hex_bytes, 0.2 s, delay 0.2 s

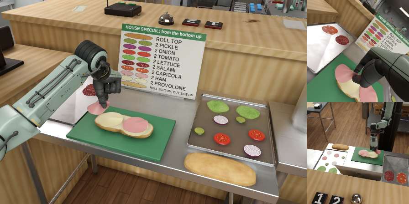R -157 493 758, -1 100 1, 21 -1 98, 0, tips 19 36 148, 25 55 148, 8 54 75, -13 52 68. Base. Camera 609, 2 54 84, 100 -4 0

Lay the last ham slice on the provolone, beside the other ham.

7AA7F78BB800800800FFF800800800800800800800800800800800800800800800
